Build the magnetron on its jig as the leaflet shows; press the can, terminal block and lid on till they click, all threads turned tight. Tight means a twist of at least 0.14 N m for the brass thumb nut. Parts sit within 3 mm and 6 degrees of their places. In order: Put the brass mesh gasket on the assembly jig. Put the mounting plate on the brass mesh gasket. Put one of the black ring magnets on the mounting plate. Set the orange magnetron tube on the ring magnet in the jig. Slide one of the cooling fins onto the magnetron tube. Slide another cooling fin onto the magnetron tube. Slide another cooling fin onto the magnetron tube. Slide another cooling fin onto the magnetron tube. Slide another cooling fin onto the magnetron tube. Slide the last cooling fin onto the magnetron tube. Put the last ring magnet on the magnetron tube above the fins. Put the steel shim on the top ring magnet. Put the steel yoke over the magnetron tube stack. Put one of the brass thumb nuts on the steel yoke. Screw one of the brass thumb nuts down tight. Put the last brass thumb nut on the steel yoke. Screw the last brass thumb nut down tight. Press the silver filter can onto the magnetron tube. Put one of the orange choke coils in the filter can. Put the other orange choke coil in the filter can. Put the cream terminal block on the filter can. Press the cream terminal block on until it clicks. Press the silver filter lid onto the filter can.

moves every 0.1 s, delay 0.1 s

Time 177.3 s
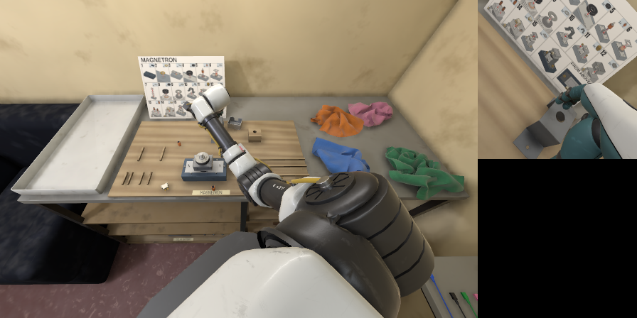C553 R475638412500600499479501598092t515493624i523601625m506600625r490541566l479539560e515612320 E459553

R503501526501516499500
R503501521501513500500
R502505514501509500500
R501509507501505500500
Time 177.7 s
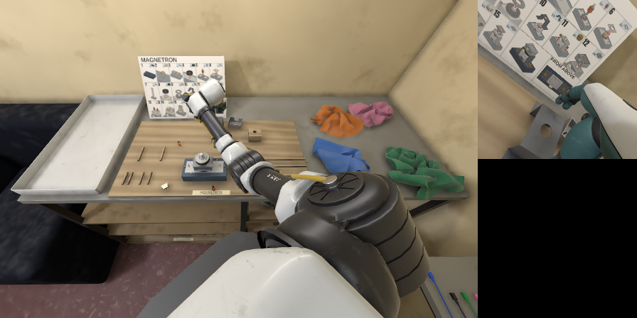C553 R477640421500600500498500600092t515493624i523601625m506600625r490541566l479539560e510606324 E459553

R500507501
hold
hold
hold
R500505499
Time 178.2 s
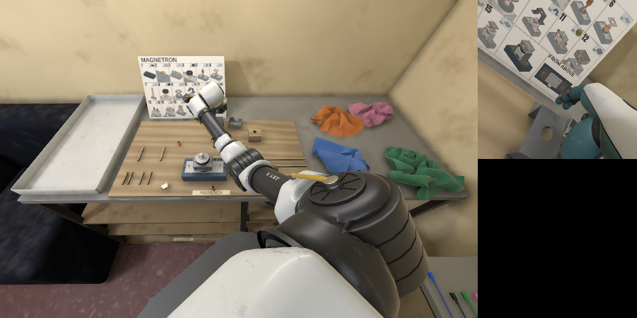C553 R477642422500600500499500600092t515493624i523601625m506600625r490541566l479539560e509605324 E459553

R500513499
R500516498
R500514498
R500510498
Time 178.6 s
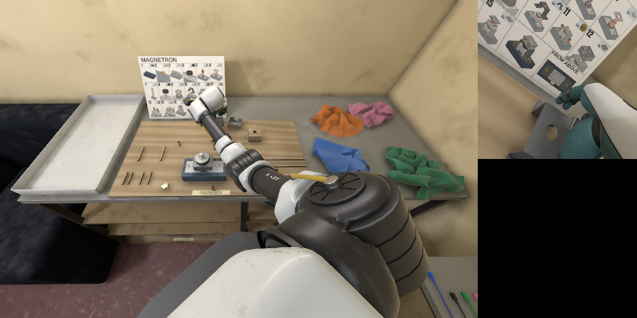C553 R477648422500600500499500600092t515493624i523601625m506600625r490541566l479539560e509606324 E459553

R500507498
R500503499
hold
hold
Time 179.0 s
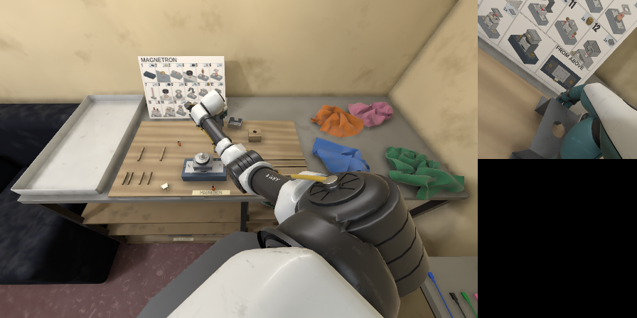C553 R477651422500600500499500600092t515493624i523601625m506600625r490541566l479539560e509606324 E459553

hold
Rt500507500i500495500m500495500
hold
Ri500495500m500495500
Rt500506500i500495500m500495500
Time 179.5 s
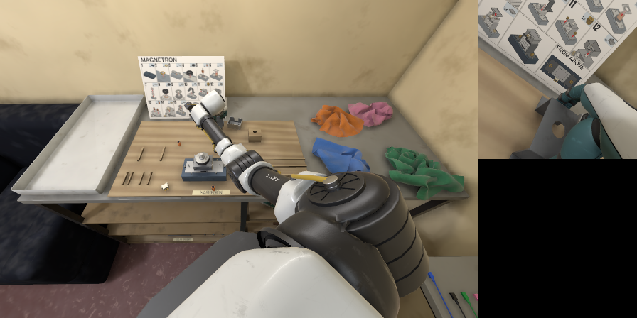C553 R477651422500600500499500600081t515499624i523595625m506596625r490541566l479539560e509606324 E459553

Rt500501500i500495500m500495500
Ri500499500m500495500
Rt500508501i500498501m500499500
Rt500517501i500495501m500496500r500500498l500500498
Rt500525500i500490501m500492500r500500497
Rt501524499i500489500m500490499l501500497
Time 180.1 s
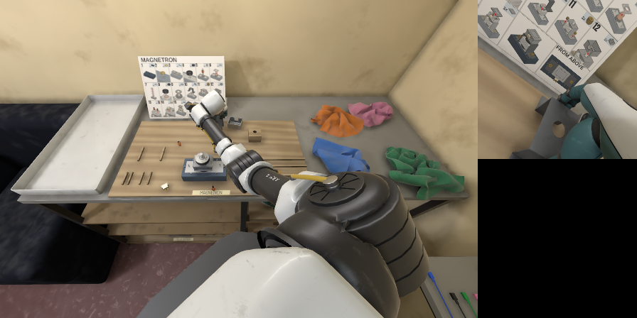C553 R477651422500600500499500600077t515502624i523594626m506594625r490541565l479539559e509606324 E459553

R500496499t501522499r500500497
R500494499m500489499r500500497l501501497
R500489498i499488501
R500483497r500500497l500500498
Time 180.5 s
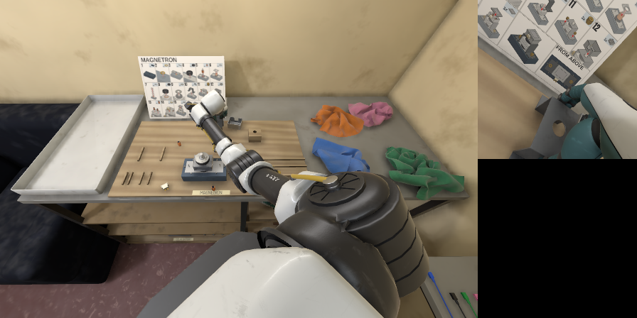C553 R477650422500600500499500600076t515503624i524593625m506594625r490541561l479540555e509606324 E459553

R499479493500496500500l500500498
R498478485500490500500r500501497l500500498
R497480477500485500500
R497482472500481500500l500501498
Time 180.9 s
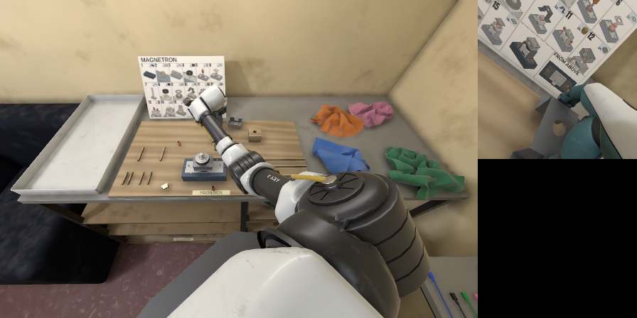C553 R476643419500600500491500600076t515503624i524593625m506594625r490541558l479540553e513610321 E459553

R496483471500479500500
R496484471500479500500t502522499r499501499
R496484471500479500500
R496484471499479500500
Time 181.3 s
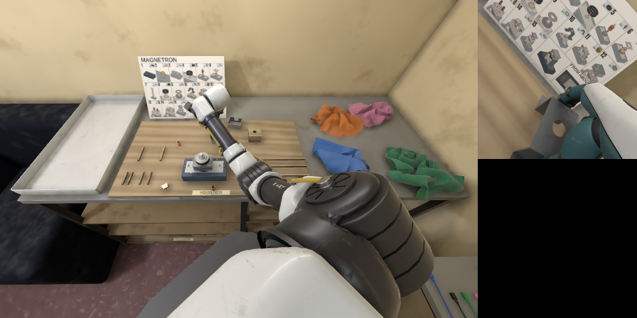C553 R475637408500600501464499593076t515503624i524593625m506594625r490542557l479541551e519615317 E459553

R495484471499479500500
R495484471500480500500
R496485471500480500500
R496485471500479500500
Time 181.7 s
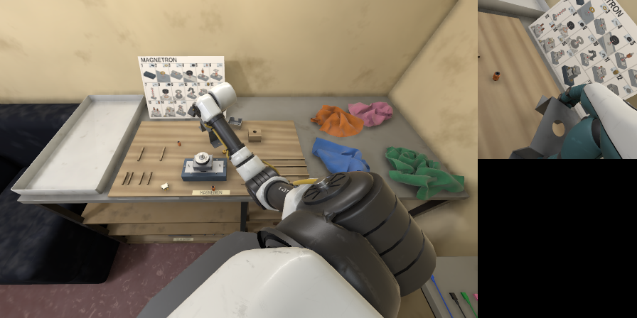C553 R473632397500600501439499579076t516503624i524593625m506593625r490542557l478541551e525617315 E459553

R496484471499479500500
R496484471499480500500
R496484472499480500500
R495484471500479500500
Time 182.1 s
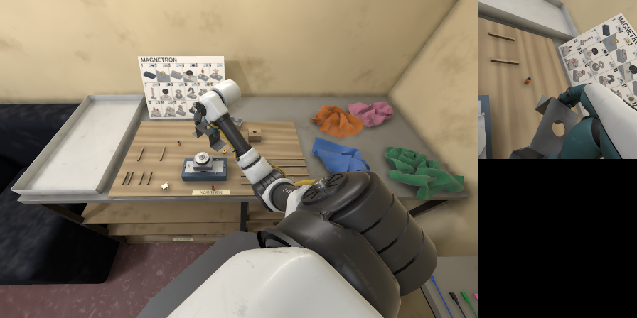C553 R471627386500600500419500559076t516503624i524593625m506593625r490542557l478541551e529618315 E459553

R496484471500479500500
R496484471500479500500
R496484472499480500500
R495484471499480501500
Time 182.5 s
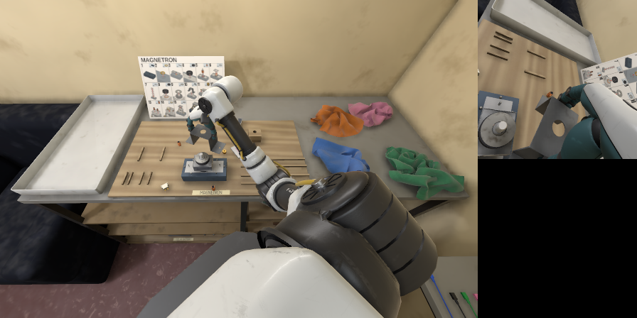C553 R470621375501600501406500534076t516503624i524593625m506593625r490542557l478541551e531618316 E459553

R495486471499480501500
R496490472500480500500
R497501477500484500500
R497516484499489500500
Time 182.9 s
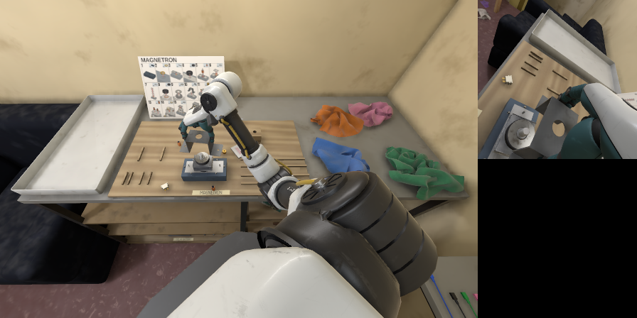C553 R468617364500600501400500507076t516503624i524593625m506593625r490542557l478541551e531618316 E459553

R498524490499494500500
R499522495
R500514498
hold
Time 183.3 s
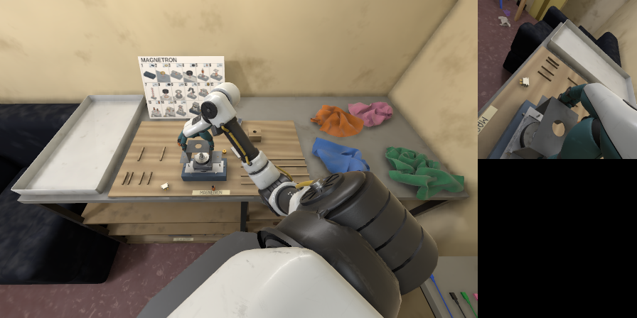C553 R468626361500600500400500499076t516503624i524593625m506593625r490542557l478541551e533620311 E459553

hold
hold
R500498499t500522500r500501499l500501499
R500500499500499499500
R501502499
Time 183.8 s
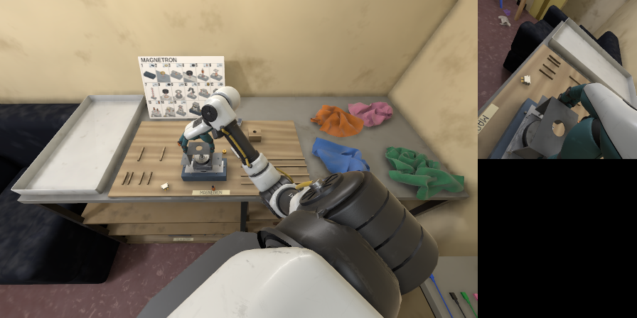C553 R468627361500600500400500499076t516503625i524593625m506593625r490542556l478542551e533621311 E459553

R500505499
R500512499
R499518499
R500517498
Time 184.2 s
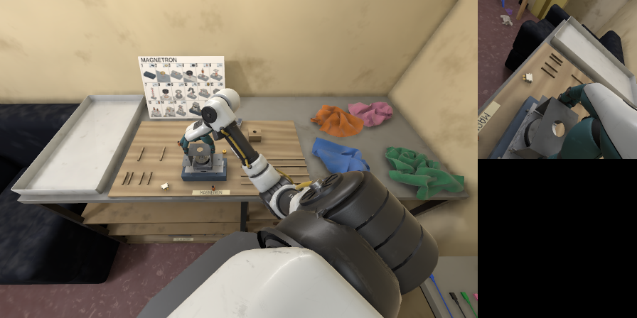C553 R468631361501600500400501498076t515503625i524593626m506593625r490543556l478542551e533622309 E459553

R500513498
R500508499
R499507499
R499508498
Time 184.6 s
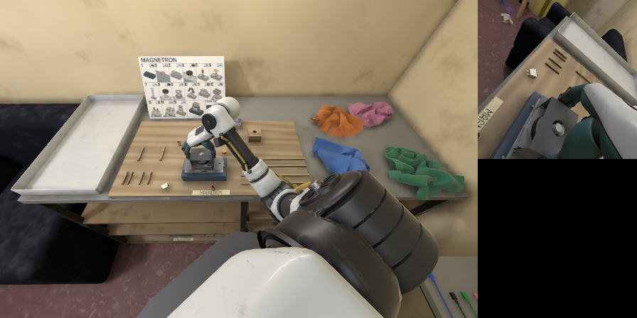C553 R468637362501600500400501498076t515503625i524593626m506593625r490543556l478542551e534623307 E459553

R499510498
hold
R500502499
hold
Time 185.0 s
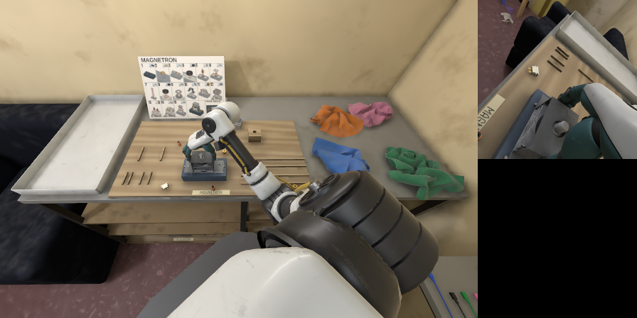C553 R468640361500600500400500498076t515502625i524593626m506593625r490543556l478542551e534624306 E459553

hold
hold
Rt500511500i500495500m500495500
Rt499500500i500499500m500499500
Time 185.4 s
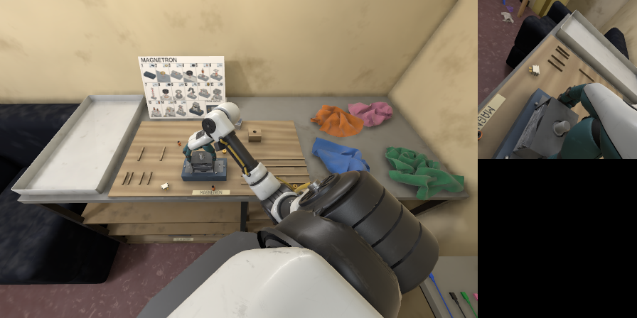C553 R468640361501600500400501498078t515500625i524593625m506593625r490543556l478542551e534624306 E459553

Rt500498500i500502500m500502500
Rt500496500i500504500m500504500
Rt500495500i500506500m500506500r500499502l500499501
Rt500495500i500504500r500497503l501497503
Rr500498506l500499504
Rr500499504l501498504
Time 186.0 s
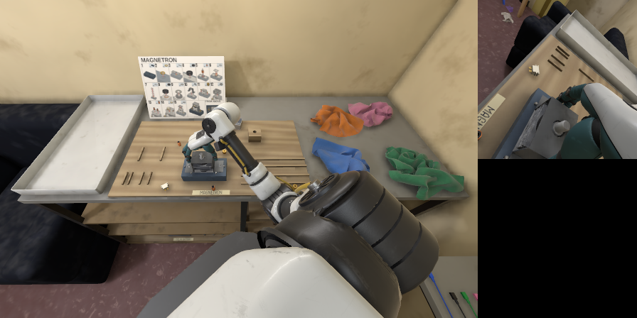C553 R468640361501600500400501498090t515495625i524599625m507599625r490541558l478540552e534624306 E459553

R500497499r500500503l501499506
R500495499r500501504
R500488499
R499480499r500500502
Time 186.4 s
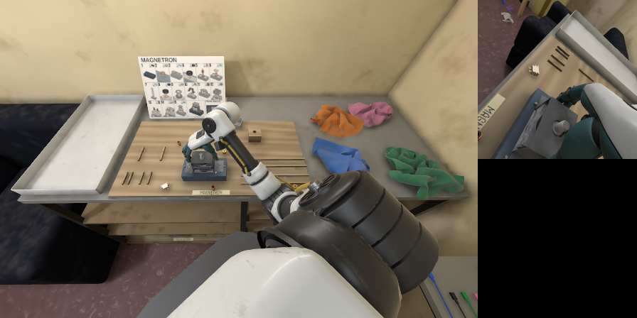C553 R468639361501600500400501498090t515494625i524599625m507600625r490541563l479539559e534623307 E459553

R499476499r500500502
R499478498
R500484498r500499501
R500491499
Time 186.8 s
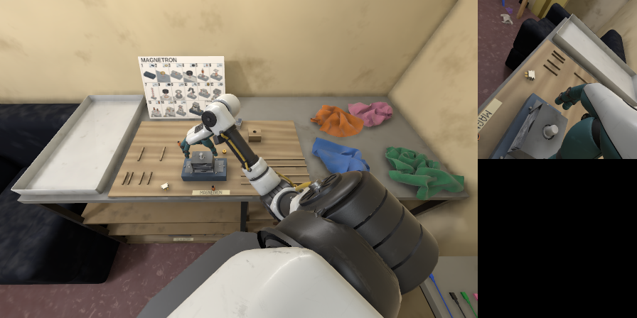C553 R468631361501600500400501498090t515494625i524599625m507600625r490541566l479539559e533621310 E459553

hold
hold
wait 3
Ri499501500m499494500
Rt500498499i496503499m498476494
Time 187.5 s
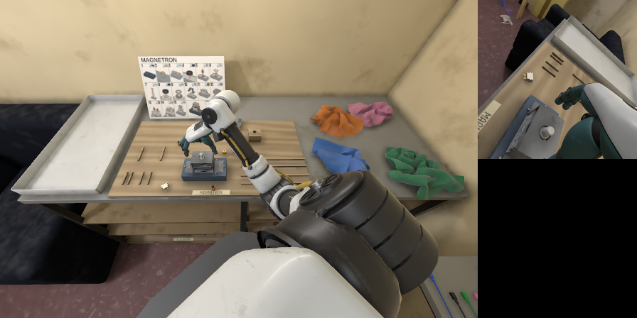C553 R468630362501600500400501498090t515494625i524599625m506599625r490540566l479539559e533621310 E459553

Rt500495499i493505499m499453475
Rt500494499i493505499m500454458
Ri495503499m501470457
Rm500490476
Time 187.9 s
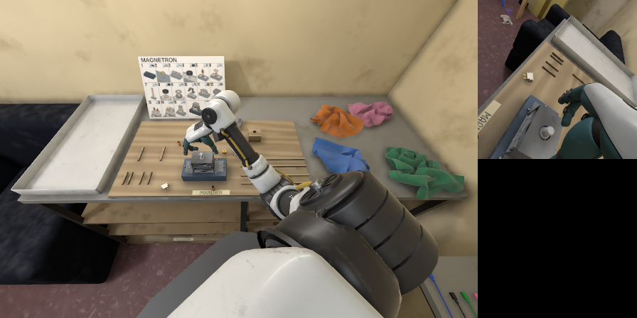C553 R468630362501600500400501498073t515489623i517605624m505550593r490540566l479539559e533621310 E459553

Rm501497492
Rm500499496
hold
hold
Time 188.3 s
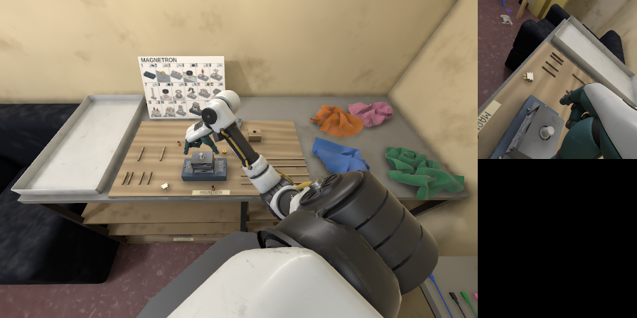C553 R468630362501600500400501498071t515488623i515604624m506544576r490540566l479539559e533621310 E459553

hold
R500486500500501500500t500513501i500492501
R501477502498503500500t500516501i500488501
R506485509494507501500t500515501i500488501
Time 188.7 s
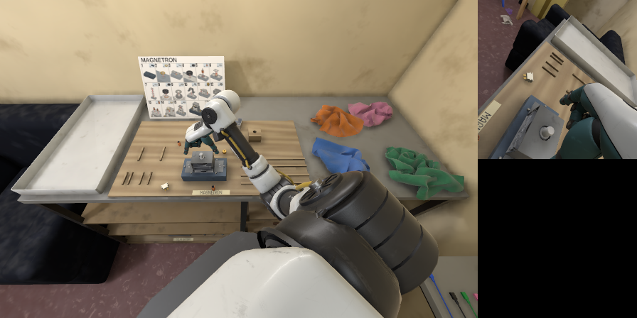C553 R468628362500600500400500499062t516494624i515599626m506544575r490540566l479539559e533620313 E459553

R511504515489511501500t500512500
R515517520485514501500t500513500i500492499
R515520521485515502500t500513500i500490500
R515521522485515503500t500512500i500490500
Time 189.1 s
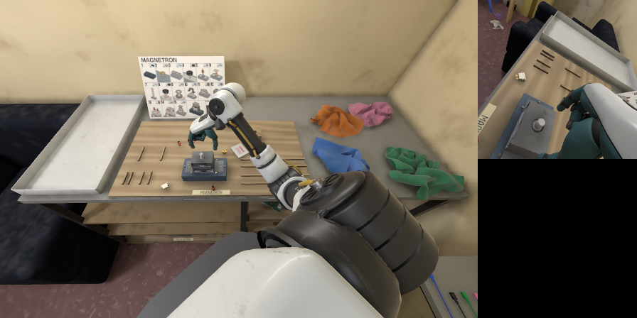C553 R473630368498599484401500514039t516512624i515587626m506544575r490540566l479539559e543616318 E459553

R514521521486515504500t500509500i500489500
R514520520486515504500t500508500i500489500
R515521520487515505500t500497500i500495500
R516521520487514506500t500504499i500494499m500500499
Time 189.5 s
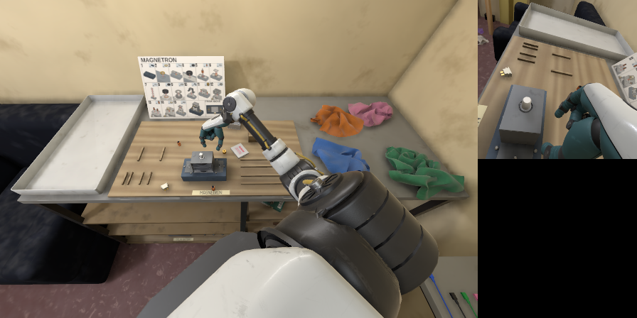C553 R478638376488593466406500534021t515523625i515574626m506544574r490540566l479539559e550612321 E459553

R516521520487514507500t500503500i500495500m501500500
R516520520487514507500t500507499i500492499m500500499
R515519518488514507500t500512497i501486497m500500497r500500497l500501498
R513517515491512506500t500503499i500496499m499500500r500501500l500501500
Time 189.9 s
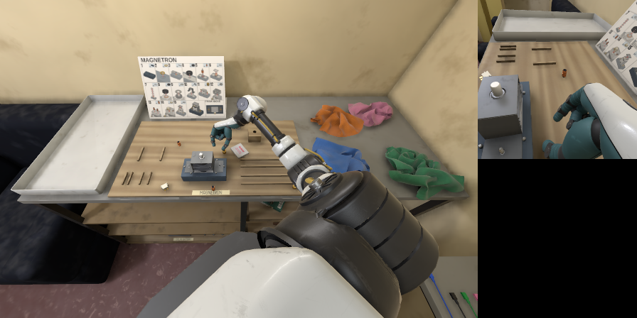C553 R484647383472584453414500552014t516526624i516567625m506544574r490540566l479539559e554609323 E459553

R510515512493510505500t499497501i499503501m500500501r500500501l500500501
R506514507495507503500r500500502
R503513503498504502500t500496501
R500509500
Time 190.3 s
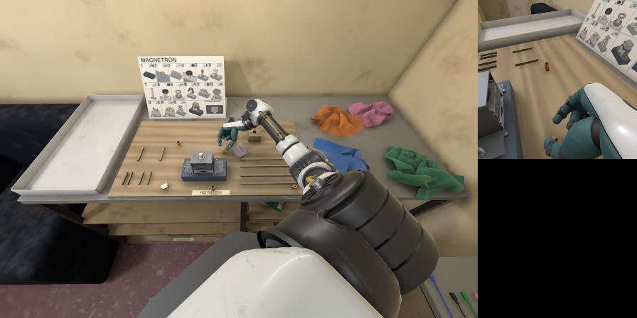C553 R487653388461577449421500562015t515526624i515567625m506544574r490540566l479539560e554608323 E459553

R500503499500500500500i500501500
hold
hold
hold
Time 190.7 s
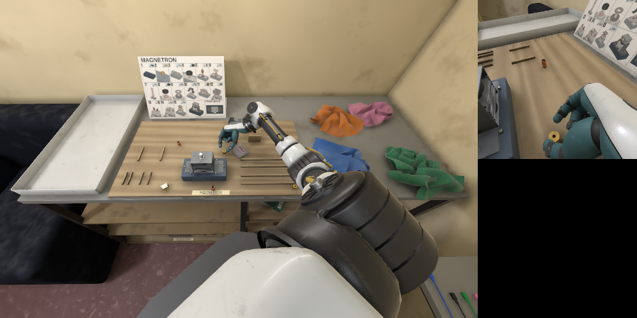C553 R487655388460576449422500562015t515526624i515568626m506544574r490540566l479539560e553608324 E459553

R499506498
R499513499
R499515499
R500511499
hold
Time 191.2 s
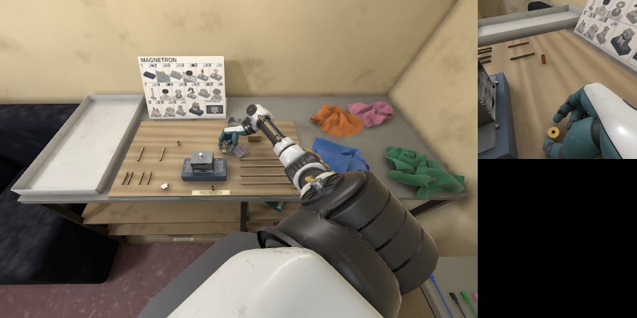C553 R487660388460576449422500562015t515526624i515568626m506544574r490540566l479539560e550609324 E459553

hold
hold
Rt500504500i500494500
R500499499
Rt500504500i500494500
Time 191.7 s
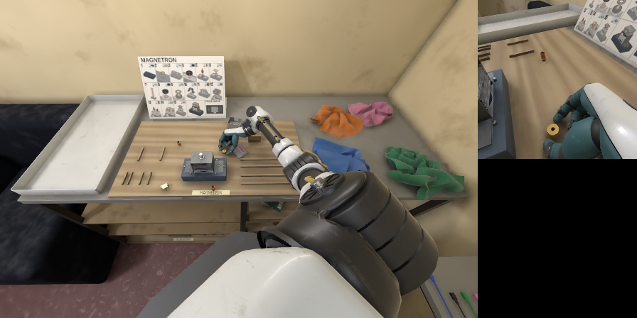C553 R487661388460576449422500562013t515527624i515566626m506544574r490540566l479539560e550609324 E459553

Rt500504500i501494500
Ri501494500
Rt500503501i501494500
Rt500502499i500496498
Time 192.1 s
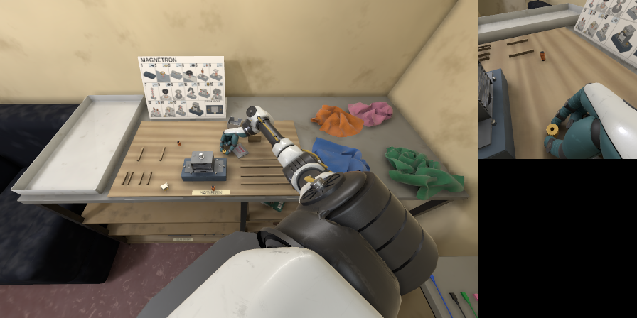C553 R487661388460576449422500562006t515530624i516560626m506544574r490540566l479539560e550609324 E459553

Rt500509497i501490496m500500498r500500498l500500498
Rt501516494i502484493m500500497r500500497l501500497
Rt501515495i502487495
Rt500508498i501493498m500500497r500500497l501501497
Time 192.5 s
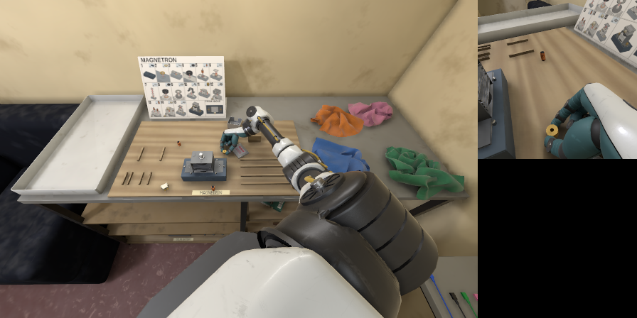C553 R487662388460577449422500562004t515532624i516558625m506544572r490540564l479539558e550609324 E459553

R500495498t500506498i501494498m500500497r500500497
R500492498m500500497l500500498
R499487499m500500497r500500497l500500498
R497482498i501494498m500500497l500500498
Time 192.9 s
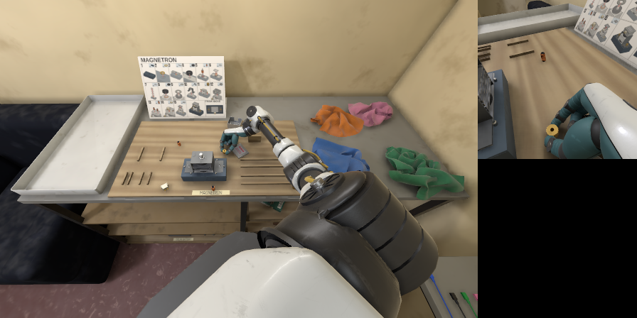C553 R487660388460577449422500562005t515531624i516558625m506544569r490540561l479540555e551609324 E459553

R487477494500502501500
R477474490500505500500m500500497r500501498l500501498
R471476488500506500500
R471479489500505500500
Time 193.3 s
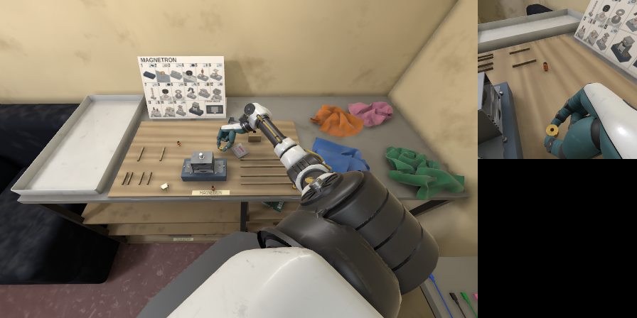C553 R481652386458577451424500565005t515531624i516558625m507544565r490540558l479540553e553611321 E459553

R477485491500504500500r499501499l500501499
R483488494500503500500
R491493496
Rr500502499
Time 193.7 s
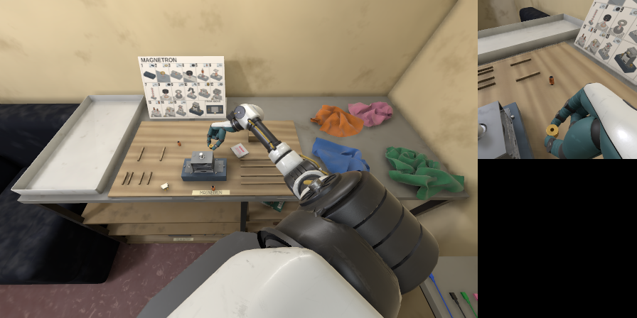C553 R473646384456577453428500569005t515531624i516558625m507544564r490541557l478541552e550613319 E459553

hold
hold
B500502497
B502508489
B504518477
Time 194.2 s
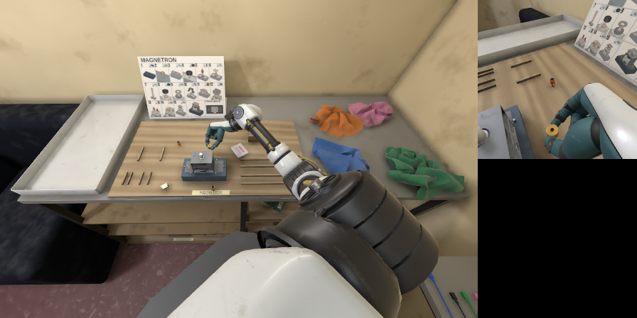C553 R472646383455576453428500569005t515531624i516558625m507544564r490543556l478541551e549613318 E459553

B507527464
B509536453
B511542443
B513548435
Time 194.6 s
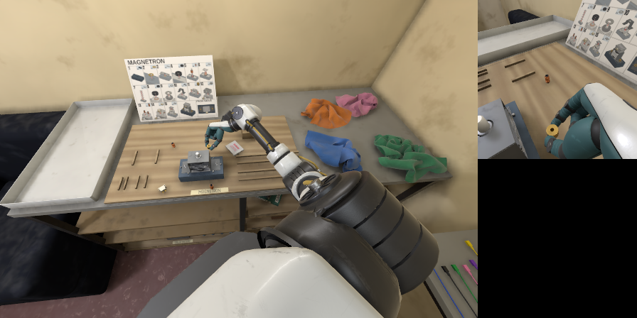C553 R472646383456576453428500569005t515531624i516558625m507544564r490543556l478541551e548614316 E459553

B515553428
B516556425
B516557422
B516557422
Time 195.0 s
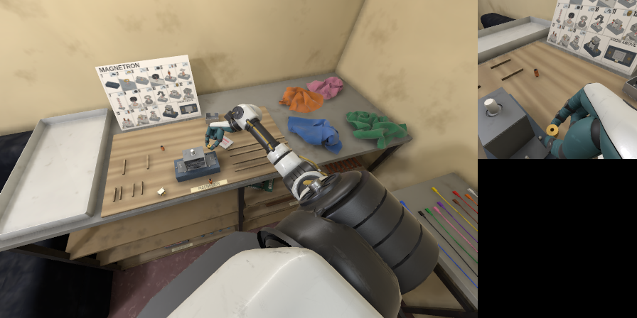C553 R472646383455576453428500569005t515531624i516558625m507544564r490543556l478541551e549613316 E459553

B516555425
B515554428
B513548435
B512542442
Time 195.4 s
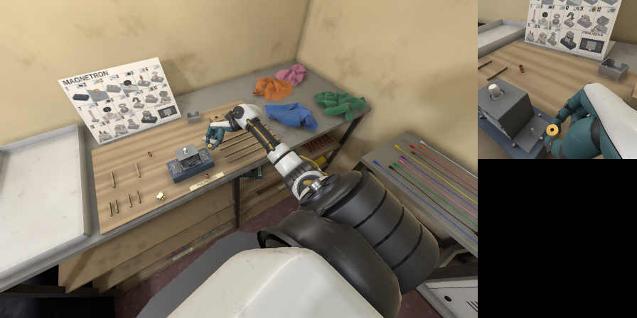C553 R473646384455576453428500569005t515531624i516558625m507544564r490543556l478541551e550613317 E459553

B510535452
B507527463
B504518476
B502509488
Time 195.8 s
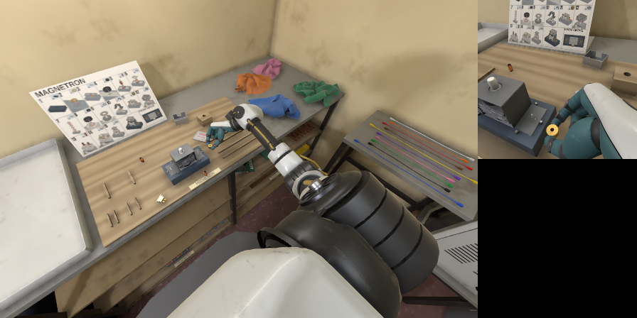C553 R474646384456577453428500569005t515531624i516558625m507544564r490543556l478541551e552613319 E459553

hold
hold
hold
hold
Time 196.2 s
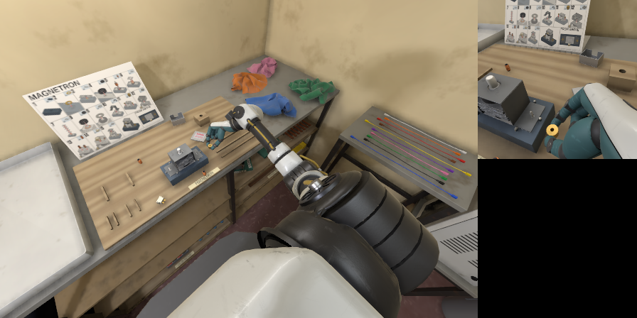C553 R473647384455576453428500569005t515531624i516558625m507544564r490543556l478541551e550613319 E459553

hold
Rt501508499i501495499
hold
hold
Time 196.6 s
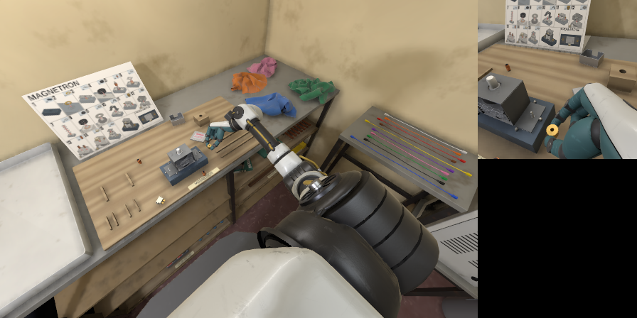C553 R473646383456576453428500569005t516531624i516559625m507544564r490543556l478541551e550613319 E459553

Rt501508498i501492498
hold
hold
R494497496500501500500
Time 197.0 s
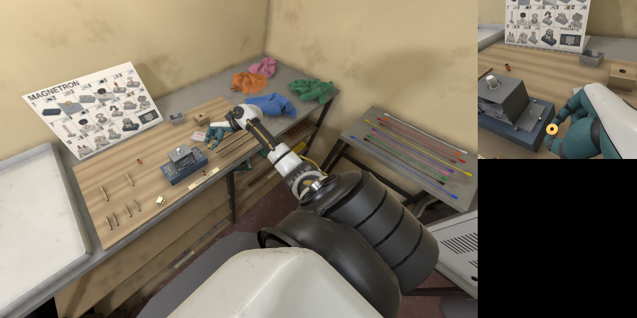C553 R473646383456576453428500569005t516532624i516559626m507544564r490543556l478541551e550613319 E459553

R486495494500502500500
R478493491500504500500
R472491489500505500500
R472492489500505500500
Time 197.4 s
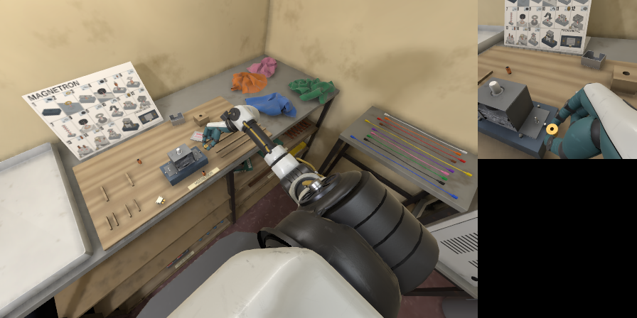C553 R467645381454576455430500572005t516532624i516559626m507544564r490543556l478541551e545616316 E459553

R475494490501505500500
R483499493
R491505496
R497505498
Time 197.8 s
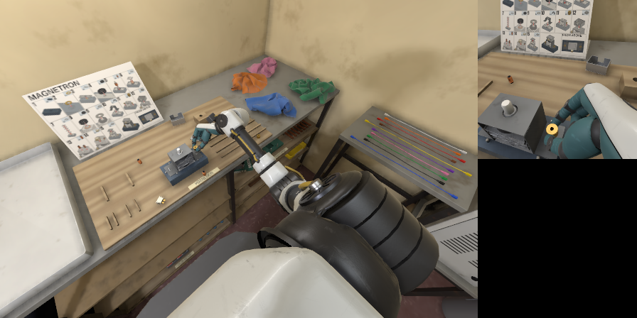C553 R458644379451577458434500575005t516532624i516559626m507544564r490543556l478541551e539620313 E459553

hold
hold
R500499499
hold
